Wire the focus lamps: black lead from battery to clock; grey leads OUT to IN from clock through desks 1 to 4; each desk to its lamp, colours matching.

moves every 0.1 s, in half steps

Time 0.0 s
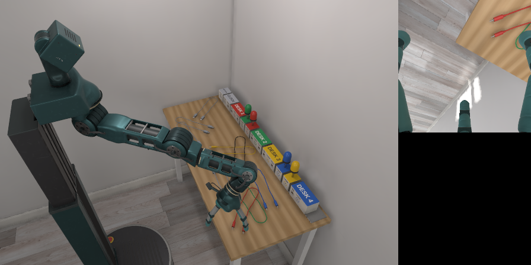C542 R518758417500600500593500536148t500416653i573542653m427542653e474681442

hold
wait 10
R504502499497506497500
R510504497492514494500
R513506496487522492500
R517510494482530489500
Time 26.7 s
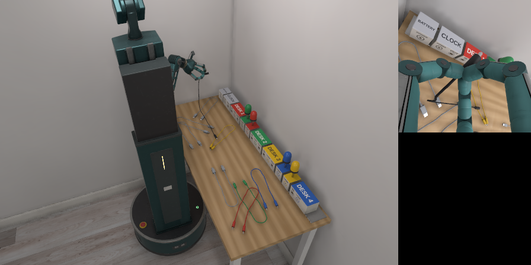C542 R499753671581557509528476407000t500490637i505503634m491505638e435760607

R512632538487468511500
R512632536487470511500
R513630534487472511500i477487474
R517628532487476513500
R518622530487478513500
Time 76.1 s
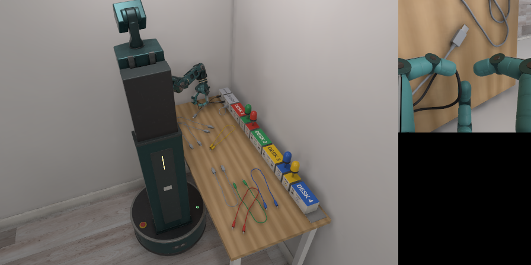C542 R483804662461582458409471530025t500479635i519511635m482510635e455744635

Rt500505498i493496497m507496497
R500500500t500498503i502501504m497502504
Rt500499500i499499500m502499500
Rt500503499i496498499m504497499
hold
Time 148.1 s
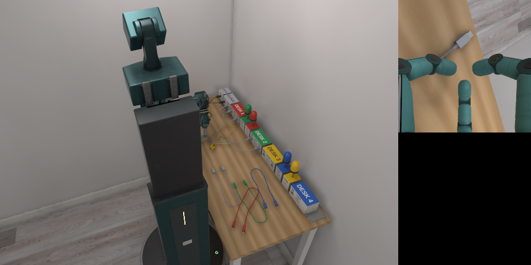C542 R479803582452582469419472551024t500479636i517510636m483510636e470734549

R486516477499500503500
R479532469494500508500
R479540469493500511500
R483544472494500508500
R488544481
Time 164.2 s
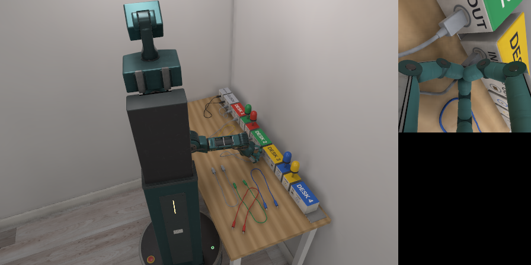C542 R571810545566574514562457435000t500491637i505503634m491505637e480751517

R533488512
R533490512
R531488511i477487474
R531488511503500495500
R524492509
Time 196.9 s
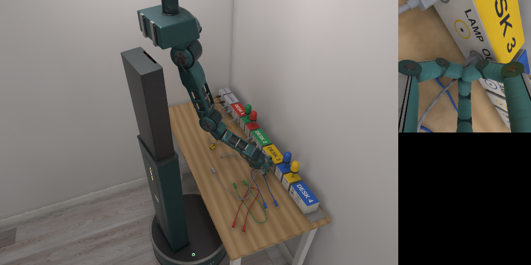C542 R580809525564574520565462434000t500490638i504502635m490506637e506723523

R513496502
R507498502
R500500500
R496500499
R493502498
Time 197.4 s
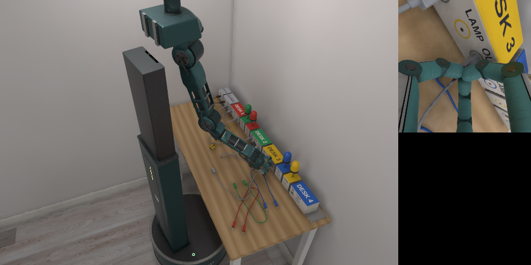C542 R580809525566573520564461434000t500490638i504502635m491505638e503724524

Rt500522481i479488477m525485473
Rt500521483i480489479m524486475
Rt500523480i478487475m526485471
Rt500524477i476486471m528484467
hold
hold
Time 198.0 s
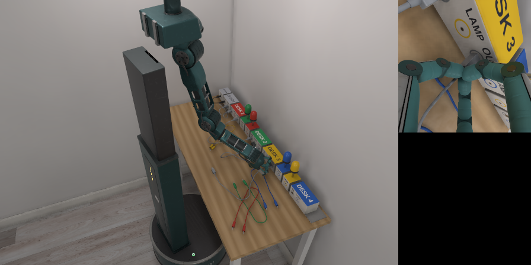C542 R580809525566573520564460434000t500490638i504502636m491505638e503724524

R491502497
R488502495
R484502497
R484502497t500524477m528484467
Rm528484467
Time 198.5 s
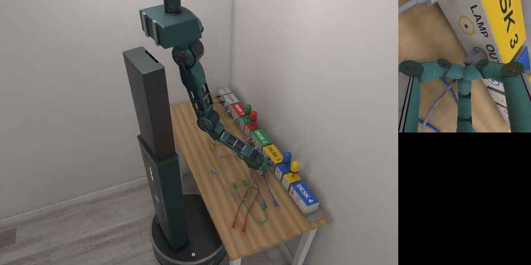C542 R579810524566573520564460434000t500492637i504502636m493504636e502724524

Ri475486470m526485470
Rt500521481i477487474m524486474
Rt500520482i478488476m523487476
Rt500521482i478487475m524486475
Rt500521481i478487474m524486474
Ri477487473m525486473
Rt500522480i476486472m525485472
Rt500522479i476486471
R493498498t500523479m526485471
Rt500523478i475486469m526485469
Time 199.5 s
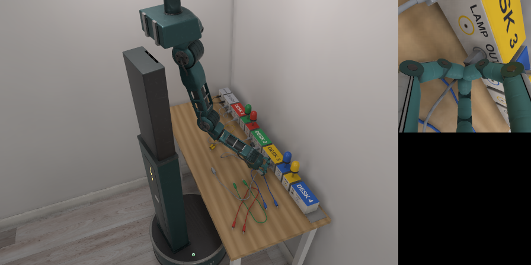C542 R578809524566573520564461434000t500492638i504502636m493504637e502724524

R493502498m527485469
R494506500t500522480i476486472m525485472
R494504500t500521481i477487474m524486474
R492498502t500522480i477487473m525486473
R493498498i476486472m525485472
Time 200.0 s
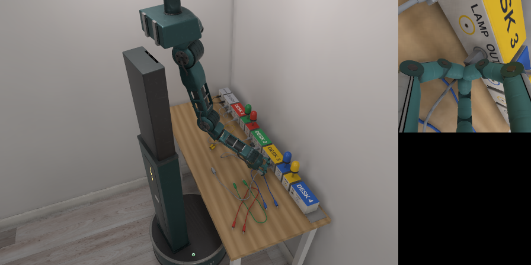C542 R578810524566573520564460434000t500492638i504502637m493504637e502724524

R496500495t500523479i476486471
Rt500522480i477487473m525486473
R494500500t500521481i478487474m524486474
hold
Rt500522480i477487473m525486473
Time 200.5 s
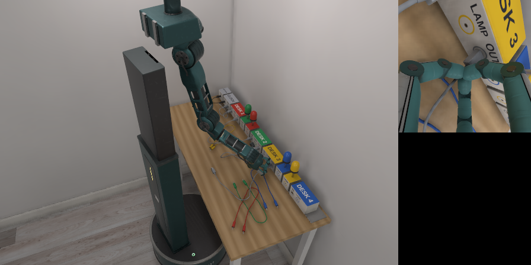C542 R578810524566573520564460434000t500492638i504502637m493504637e502724524

Ri476486472m525485472
Rt500523479i476486471m526485471
Ri476486470
Rt500523478m526485470
Rt500524477i475485468m527484468
hold
R496500499
R501500502
R509500503
R516498505t500523479i476486471m526485471
R525496507t500520483i479488477m522487477
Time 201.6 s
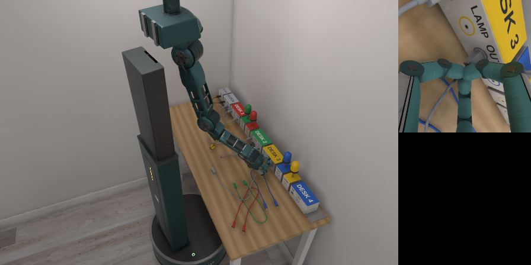C542 R578810524565573520564461434000t500492638i504502637m493504637e503724524

R534496508t500521481i477487474m524486474
R540494508t500523479i476486471m526485471
R540494508
Rt500524478i475486470m527485470
R533498506i475485469m527484469
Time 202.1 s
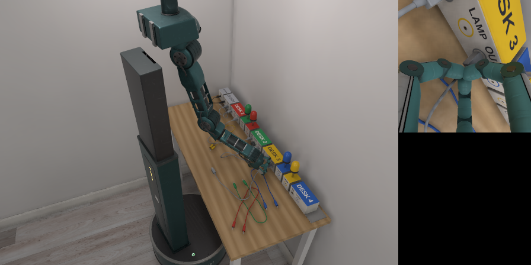C542 R579809525564574520564462433000t500492638i504502636m493504636e504723524

R527500504
R518500503
R513502502
R511502503
R513502502
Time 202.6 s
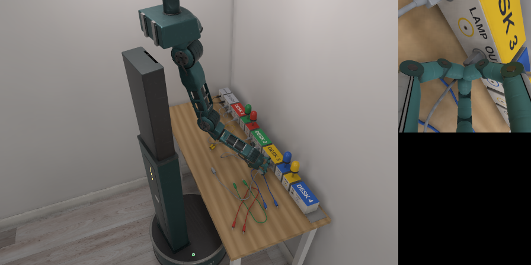C542 R579809525565573520564461434000t500492638i504502636m493504637e503724524

hold
hold
R509500501m527485469
R504500499t500519484i480489478m522487478
R502496499t500505493i496497492m507496492
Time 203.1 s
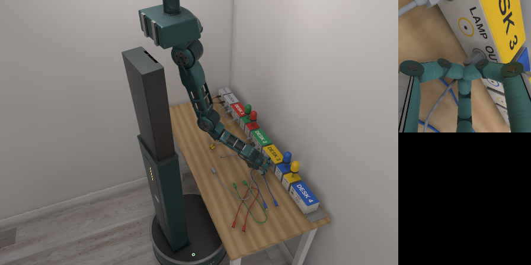C542 R579809524565573520564461434000t500492638i504502637m493504637e502724524

R499490498t500489499i512507499m491505499
R497478497t500487500i514508500m489507500
R488472495500498500500t500488501i512507502m489507501
R479474494499488503500t500495500m494504501
R470480493499474503500
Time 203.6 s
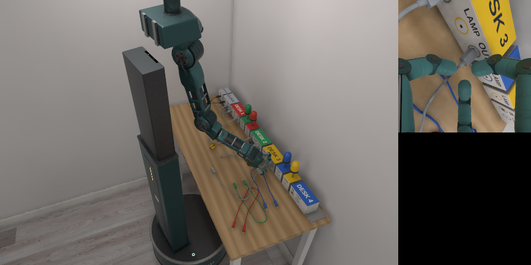C542 R577804524564574522566461436024t500479637i517510636m482510636e498725525

R457486491497460505500
R442488489496450508500
R431488487494444508500
R424490485494442508500
R420494488494442508500
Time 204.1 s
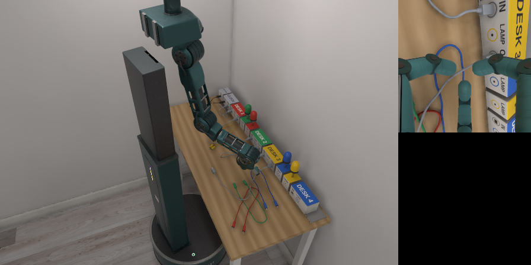C542 R563801521548577541587463467025t500479636i518510636m482510636e498725523

R420496488494442508500
R421498490496442508500
R421500490496442508500
R421502490496442508500
R421502490496440506500
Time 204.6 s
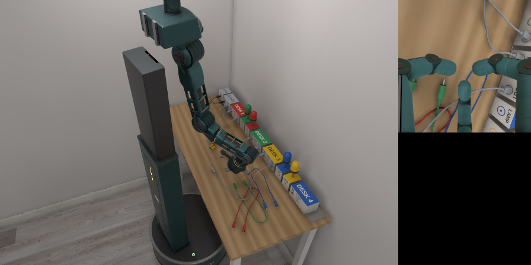C542 R541801519517581556593469517025t500479636i518510636m482510636e496725524

R424502491497440505500
R425504495497440505500
R434506498499446503500
R446508501500452500500
R461508504500462500500
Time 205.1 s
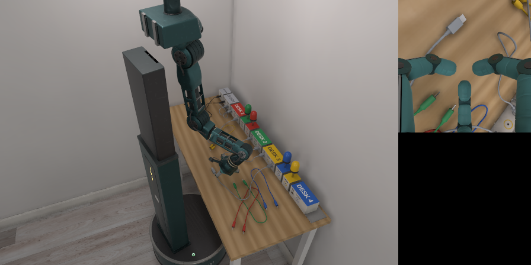C542 R520802517484582555571472564025t500479636i518510636m482510636e489726529

R474506504500472500500
R486504502500484500500
hold
R500500500
hold
R499500503
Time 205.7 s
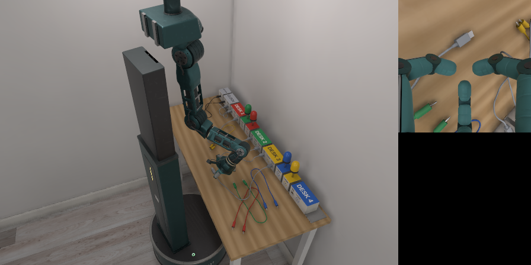C542 R516803517476582552562472573025t500479636i518510636m482510636e487727531

R490508509503502501500
R480518517505506503500
R471530522509510503500
R468540525511512503500
R473544521509510503500
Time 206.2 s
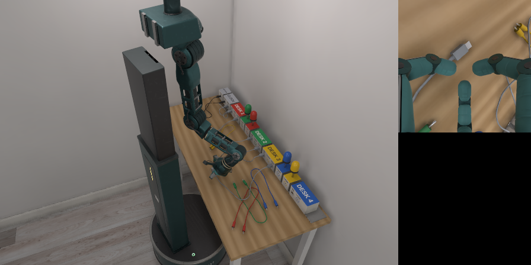C542 R511808522478578558567469568025t500479636i518510636m482510636e486727531

R482542514
R492534507
R497526503
R501518502
R498512501
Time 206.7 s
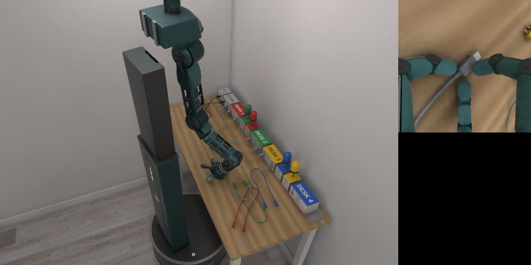C542 R508816524479577560569468565025t500479636i518510636m482510636e489726529

R500506500
Rt500505500i496498500m503498501
hold
Rt500505500i496498500m503498501
Rt500504501i496497500m504498501
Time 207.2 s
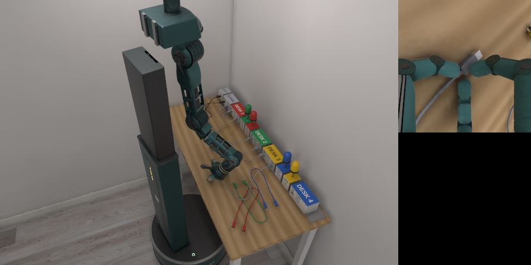C542 R509817524479578559568468566016t500484636i514508637m485509636e489726529

Rt500503500i496497500m504498500
Rt500504500i496497500m504498500
Rt500504500i495497500m504498500
Rt500504501i495497500m504498501
Rt500503498i495497496m504497497
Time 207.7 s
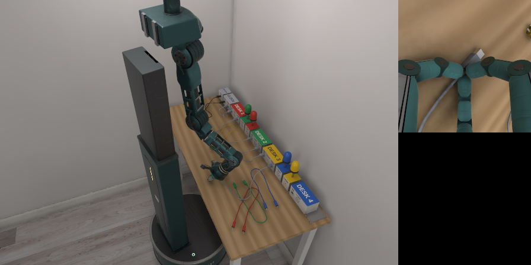C542 R509817524479578560568468566007t500488637i510506637m489506637e489726529

hold
hold
Rt500502497i497498498m505497495
R498498501t500504498i496498499m505497497
R498494501i496498498m506497496
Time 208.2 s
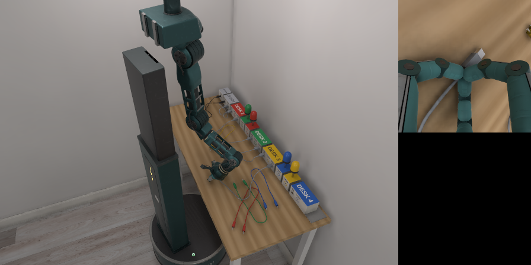C542 R508817524479577560568468566002t500490635i506503633m490506635e489726529

R499486498t500505497i496498498m506496496
R504478494t500506497i495497497m507496495
R511470488t500506496i494497496m508495494
R517464482t500507496i494496496m509495494
R519464479t500508495i493496495m510494493
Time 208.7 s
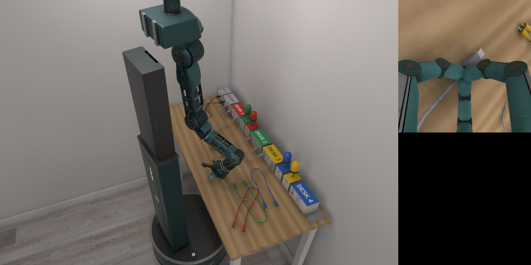C542 R510811522479577560568468566001t500490636i505503634m491505636e488726530

R519468479
R512478486t500509494i491495493m511493491
R506488494
Rt500510493i490494492m513493490
Rt500511492i489494491m513492489
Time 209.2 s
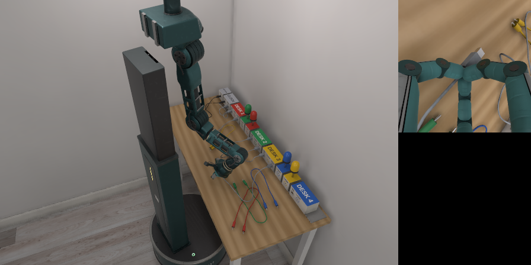C542 R513806519479577560569468565001t500490637i505503634m491505637e489726529

hold
R507496496503504501500t500512491i488493490m515491487
R515486487507508502500
R529474474511512503500t500513491i487492489m516491486
R541466464516514503500
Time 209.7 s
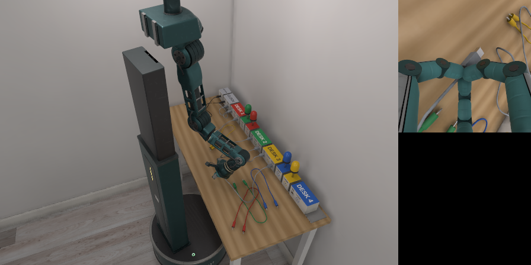C542 R516803516481574564572466560001t500490637i505503635m491505637e492726526

R556456452518516503500t500514489i486492487m517490484
R566450443520520502500i485491486m518490483
R573446439520522502500t500515488m519489483
R575444438518520503500t500516488i484491485m519489482
R578442441515522501500t500516487i483490484m520489481
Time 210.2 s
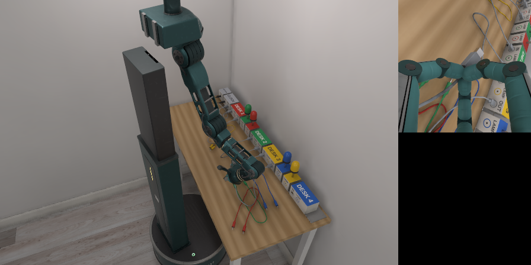C542 R531791504491563577581460543001t500490637i505503635m491505637e510718506

R576440448511524501500i483490483
R572442458509524501500t500517486i482490483m521488480
R565448468505522503500
R556458478503520501500i482490482
R544470488503516501500m521488479
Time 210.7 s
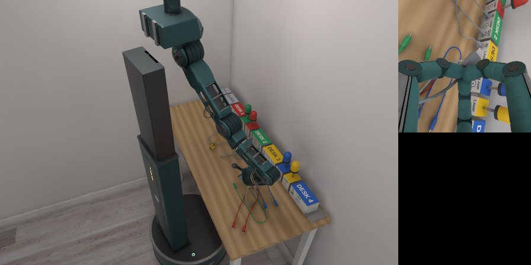C542 R552776492507557582589458521000t500490637i505503635m491505637e524703490

R530480495502512499500
hold
hold
R500500500
hold
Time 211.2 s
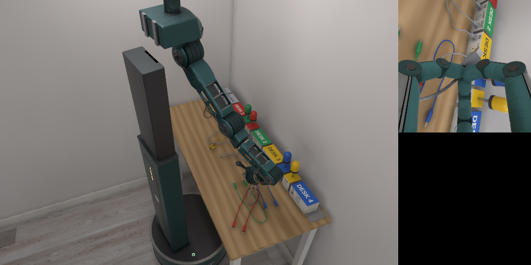C542 R556773492512556582589458516000t500490637i505503635m491505637e526700488

hold
hold
hold
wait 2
B500500495
B500500482
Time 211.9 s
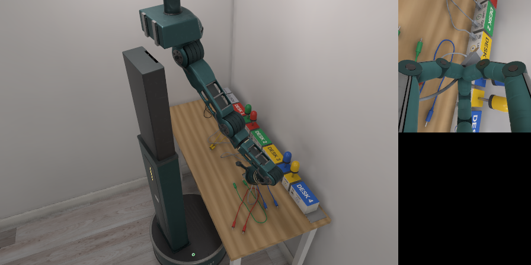C542 R556773491513556582590458515000t500490637i505503635m491505637e526700488

B500500464
R499500498 B500500447
B500500436
R497500497 B500500431
R497500499 B500500432
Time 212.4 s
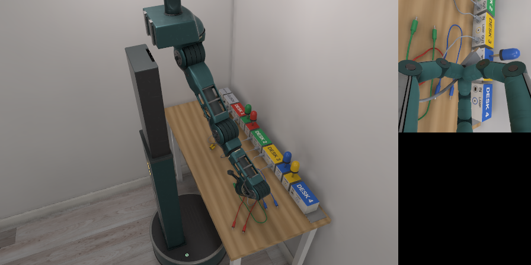C542 R547774473529556578591458496000t500490637i505503635m491505637e518700477

B500500438
B500500448
B500500463
R503500501 B500500481
hold
